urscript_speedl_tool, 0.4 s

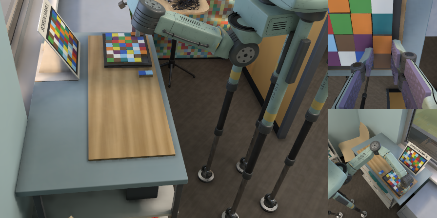R -49 826 1449, 1 100 0, -15 0 99, 27. Base. Camera 879, 6 66 75, 100 -9 0

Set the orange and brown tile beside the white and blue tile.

speedl(in_tool([-0.001, 0.001, 0.002, 0.00, 0.00, 0.00]), a=5)
rq_move(177)
set_base([0.000, 0.000, 0.000])
